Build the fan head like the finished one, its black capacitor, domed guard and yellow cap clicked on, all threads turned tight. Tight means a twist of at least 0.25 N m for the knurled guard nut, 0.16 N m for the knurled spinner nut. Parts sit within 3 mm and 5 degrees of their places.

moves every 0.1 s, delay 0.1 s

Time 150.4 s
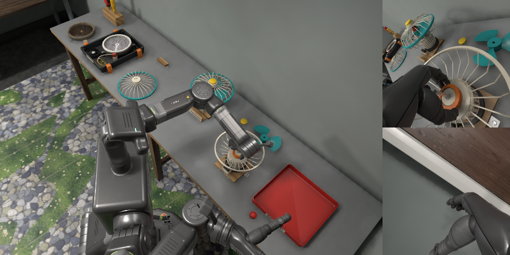C553 R552654290598488516516498401096t515488623i521606624m504606625r487607622l472604602e453666249 L557792434500600499496499400050t516487624i524422625m506421625r490460564l479461558e506721467

L499499501500554500500r500500497l501500497e474488532
L499500502499555500500t499485498r500500497l500500498
L499499501499555500500m500507499r500500497l500500498e465491534
L499499501500555500500r500500497l500500498
L499500501500555500500e465495527
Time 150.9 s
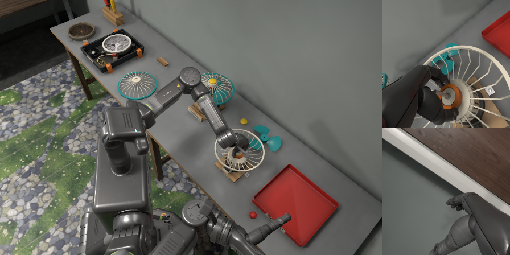C553 R552654290598488516516498401096t515488623i521606624m504606625r487607622l472604602e453666249 L557792434499600500414499450050t516486624i524422625m507421625r490460560l479460554e490716484

L499500502499552500500t498485498r500499498l500499498
L499500502499543500500
Re501500500 L499500502499537500500e487492507
L499500502499533500500r499499499l500499499
L500500502499531500500
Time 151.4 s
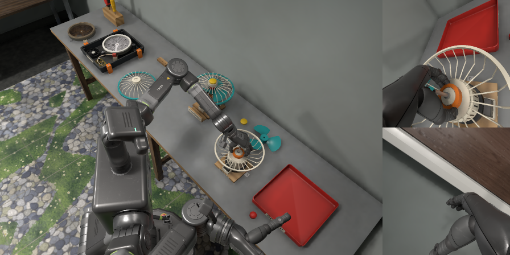C553 R552654290598488516516498401096t515488623i521606624m504606625r487607622l472604602e453666249 L557793434499600501405498531050t515486624i524421625m507421625r491459557l479459552e480713490

L501500502500528500500
Re500500500 L501500502500527500500m500509498r500499499e499516503
L501500502500527500500e499528503
L501500502500531501500e501534501
L501500502499536501500e506537496
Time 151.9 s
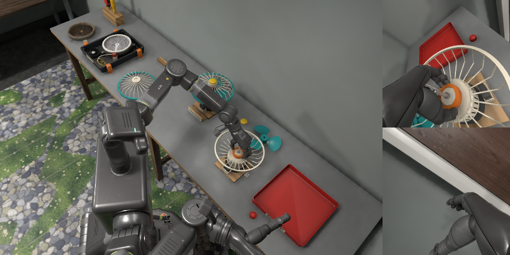C553 R552654290598488516516498401096t515488623i521606624m504606625r487607622l472604602e453666249 L557793434500600502433499575050t515486624i524421625m507421625r490458556l478459551e480721491

L501500502499537501500t499490499i500506500m500506499r500499500
L501499502499529500500t500497500i500502500m500502500r500499500
L501499501499518500500t500501500i500499500m500499500r500501500
L501500501500502501500t499501500i499499500m500499500r500501500
L500500501500487501500t499502500i500498500m500498500
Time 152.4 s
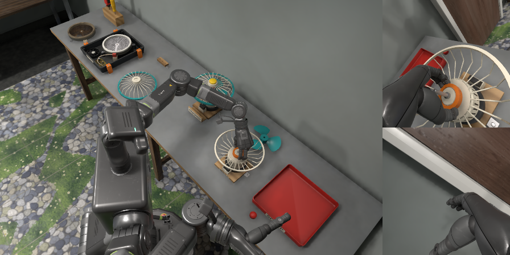C553 R552654290598488516516498401096t515488623i521606624m504606625r487607622l472604602e453666249 L557793434500600501475499597053t516487624i524420625m507419625r490458556l478459551e485729487

L500499501500474500500t499502500i500498500m500498500
L500499501500465500500t500505500i500495500m500494500r500500502l500501501e484485511
L500499501500462500500i499495500r500500504
L499499500500465500500m500497500r500501503l500502505
L499499498499467500500i500499500r500501506
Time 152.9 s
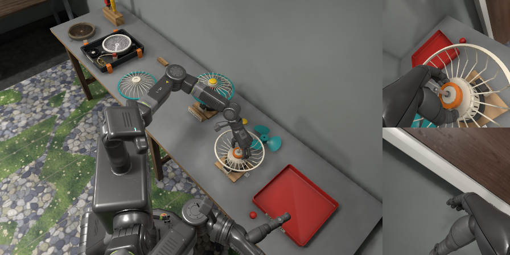C553 R552654291598488516516498401096t515488623i521606624m504606625r487607622l472604602e453666249 L557793435499600501430499571063t515492624i524414626m507413626r490458559l478459552e478723492

L500500499499468500500e496501502
L501500500500466500500r500500504
L501499500500464500500r500500502l501500502
L501498500500462500500r500500502
L501499500500456500500
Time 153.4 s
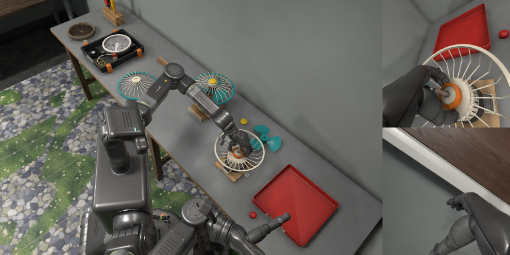C553 R552654291598488516516498401096t515488623i521606624m504606625r487607622l472604602e453666249 L557793434499600500401499517064t515492624i524414626m507413626r490459564l478461557e479725491

L501500500500449500500l500500502
L501500499500446500500e535507476
L501499500501445500500
L501499500501445500500
L500500500500444501500e535509465
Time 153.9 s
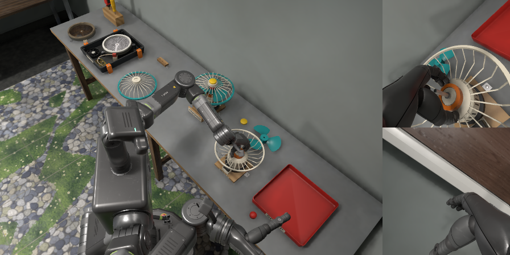C553 R552654290598488516516498401096t515488623i521606624m504606625r487607622l472604602e453666249 L557792434500600499437499423064t515492624i524414626m507413626r490460566l479461559e495730479

L499501500500446501500e532498465
L499500500500445501500t500498500i500502500m500502500e532485462
L499499500500444501500t500495500i500505500m500505500e527479465
L500498501500447501500e520489471
L500499501500460501500t500495500i500505500m500505500
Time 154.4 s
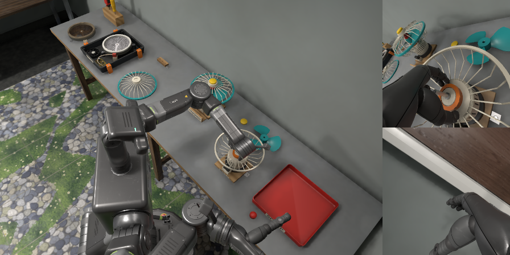C553 R552654290598488516516498401096t515488623i521606624m504606625r487607622l472604602e453666249 L557793434501600499522499403058t515490624i524417626m507416626r490460566l479461559e510725461

L500499500500476500500t500496500i500505500m500505500
L499499501500494500500t500496500i500505500m500505500
L499500501500510500500t500499500i500501500m500501500
L499500501500530500500t501493500i499502500m499503499r500500499l500500499
L500499500500546500500t500487498i499504499m499505498r500500497l501500497e488485520
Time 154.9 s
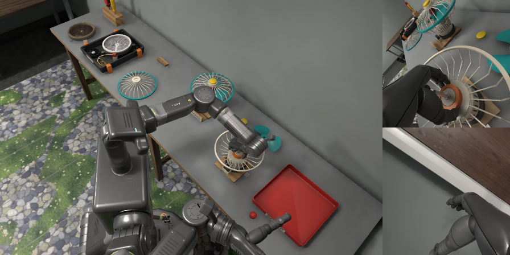C553 R552654290598488516516498401096t515488623i521606624m504606625r487607622l472604602e453666249 L557793434500600499532499405052t516488625i524421626m506420626r490460566l478461559e510725461

L499499500500554500500t499485498i499506499m500506498
L499499501500555500500t499485498i500508499m500508499r500500497e480484528
L499499502500555500500t498485498r500500497l501500498
L499499502500555500500m500508499l501500498e470489534
L499499501500554500500r500500497l500500498
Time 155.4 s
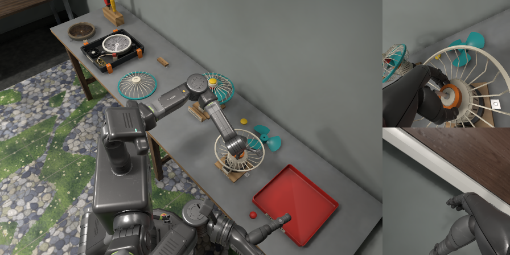C553 R552654290598488516516498401096t515488623i521606624m504606625r487607622l472604602e453666249 L557793434499600499437499422049t517486624i524422625m506422626r490460561l480461555e499718476

L499499501500555500500r500500497l500500498e464494532
L499499502499555500500
L499500502499554500500t497485498r500499497l500499498e466493525
L499500502499547500500
L499499502499538500500
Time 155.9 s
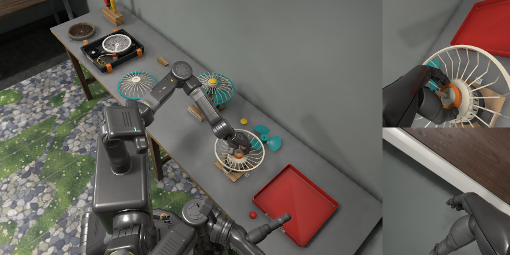C553 R552654290598488516516498401096t515488623i521606624m504606625r487607622l472604602e453666249 L557793434499600501400499501049t516485624i524422625m506421626r491459558l479460553e482715489

L499500502499534500500
L500500503499531500500m500509498r499499499l500499499
L501499503500528500500
L501500503500526500500e501508501
L501500503500526500500e498522503
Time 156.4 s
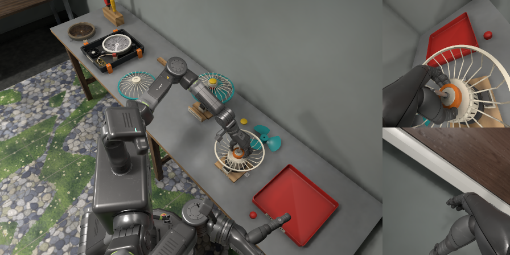C553 R552654290598488516516498401096t515488623i521606624m504606625r487607622l472604602e453666249 L557793434499600501417499556049t515485624i524422625m506421626r490458556l478459551e480714490

L501499503500529500500e500531502
L501499502499534501500e504534498
L501499502499537501500t499487498m500508498r500499500l500499500e511533492
L501499502499532500500t499494500i499503500m500504500
L501499502499523500500t500501500i500499500m500499500r500501500l500501500
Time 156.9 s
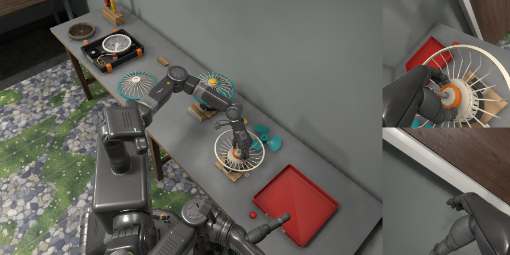C553 R552654290598488516516498401096t515488623i521606624m504606625r487607622l472604602e453666249 L557793434500600501464499593049t516485624i524422625m507420626r490458556l478458551e483729488

L501499501500513500500i500499500r500501500l500501500
L501499501500505501500t499502500i500499500m500499500
Lt499502500i500498500m500498500
Lt499504500i500497500m500496500
L500500500500500500500t500505500i499494500m500494500r500501504l501500501
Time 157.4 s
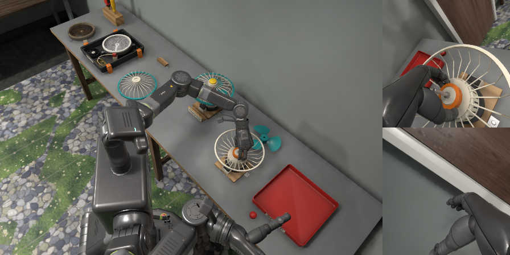C553 R552654290598488516516498401096t515488623i521606624m504606625r487607622l472604602e453666249 L557793434500600501480499598055t516488625i525418626m507418626r490459556l478459551e486730487

Lt500504500i499496500m500497500l501501505
Lr500501507
L500499500500495500500l500501503
L500499500500488500500r500500504l500500502
L500499500500478500500r500500502l500500502
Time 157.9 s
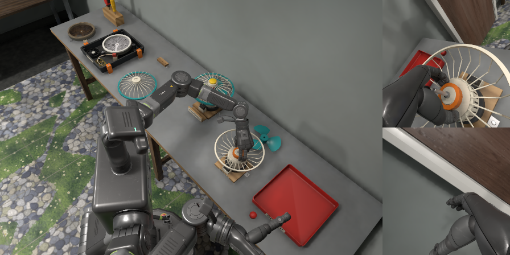C553 R552654290598488516516498401096t515488623i521606624m504606625r487607622l472604602e453666249 L557793434500600501475499597063t515492625i524414626m507414626r490460563l478460556e484730488

L499499500500468500500r500500502e485484511
L499499500500463500500l500500502
L499498500500465500500
L500499499500467500500r500500501
L500500499500468500500
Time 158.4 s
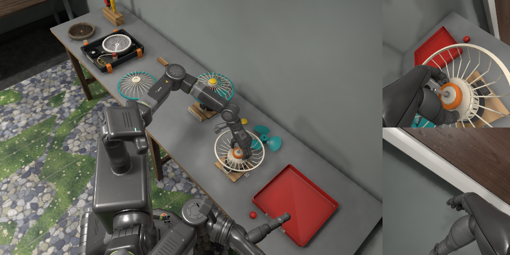C553 R552654290598488516516498401096t515488623i521606624m504606625r487607622l472604602e453666249 L557793435499600501426498567063t515492625i524414626m507414626r490460566l478460559e478723492

L500500499500466500500l501501501e494511503
L500499500500465500500e496525501
L501500501500461500500e502528497
L501500501500455499500
L501499500500451499500
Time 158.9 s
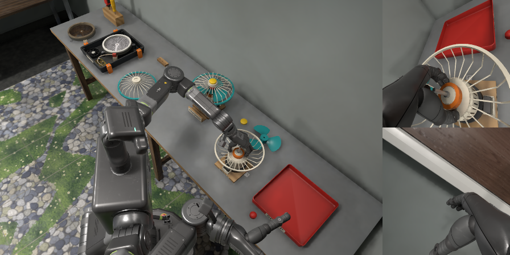C553 R552654291598488516516498401096t515488623i521606624m504606625r487607622l472604602e453666249 L557793434498600500400498507063t515492625i524414626m507414626r490460566l479461560e479732491

L502498500500450500500e531508479
L502499500500449500500t500497500i500504500m500505500
L501499500501449500500t500496500
L500500500501455501500i500504500m500505500e531508471
L500500500501468501500t499496500i500505500m500506500
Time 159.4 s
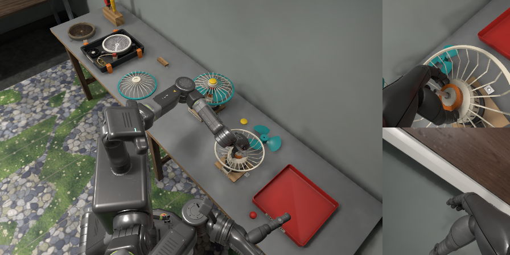C553 R552654290598488516516498401096t515488623i521606624m504606625r487607622l472604602e453666249 L557793434500600498434499425057t516490625i524417626m507418626r490460566l479461560e494737478

L500499500501481501500t499496500m500506500
L499500500500492501500t500501500i500505500m500506500
Li500505500m500501499
L499500500500500500500t501496500i500502500m500503499r500500499
Lt501490499i500504499m500506498r500500497l500500498
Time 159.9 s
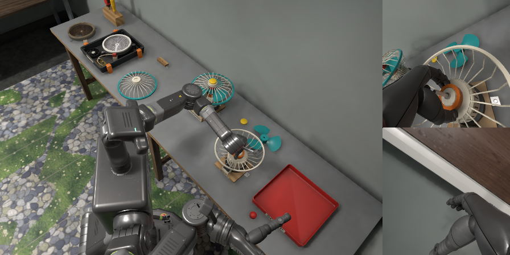C553 R552654290598488516516498401096t515488623i521606624m504606625r487607622l472604602e453666249 L557793434500600499454499411053t515490625i524422626m507422626r490460566l479461560e498738475

Lt501484498i499506499m499508498l501500497
L500499500500503500500t502480497i499510498m499511497r500500497
L500499500500509500500t502474495i498514498m499515496r500500497l501499497
L500499501500518500500r500500497
L500499501500529500500t502473494i499516497m500516495r500500497l500500498
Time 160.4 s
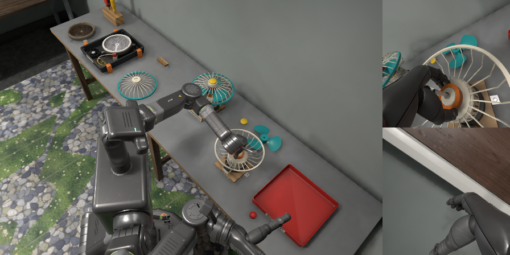C553 R552654290598488516516498401096t515488623i521606624m504606625r487607622l472604602e453666249 L557793434499600499443499418049t515486624i523422625m506423625r490460562l479460556e495738477

L500499500500534500500t501472494m500516496r500500497l500500498e479491521
L499499500500529500500l500500498
L499499500500523500500m500515496r500499497l500499498
L499499500500521500500
L499499500499521500500
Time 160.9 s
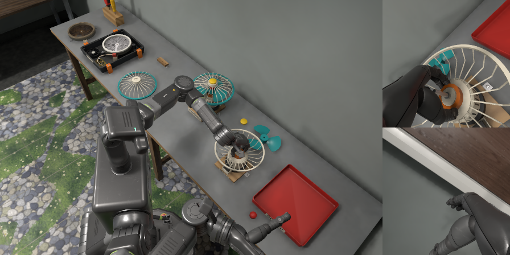C553 R552654290598488516516498401096t515488623i521606624m504606625r487607622l472604602e453666249 L557793434499600500412499453048t517486624i524423625m506424626r490460558l479460553e486735486

L499499499499522500500t498472494r499499499l500499499
L499499499500520500500
L499499499500514500500e492494506
L499499499499509500500t496472494r500499499l500499499
L499499499499508500500
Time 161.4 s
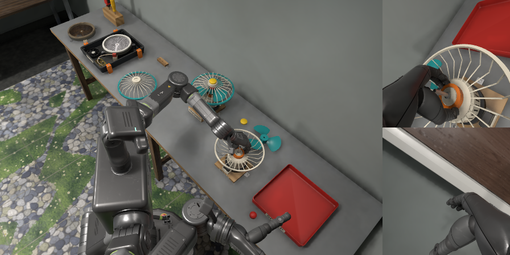C553 R552654291598488516516498401096t515488623i521606624m504606625r487607622l472604602e453666249 L557793435499600500401499483048t518486624i524422625m505424625r490459557l478459552e481732489

L499499499500507500500
L499499499500507500500t494472494r500498499
L499499499500508500500
L499499499500508500500
L499499500500498500500t492472494m501514496
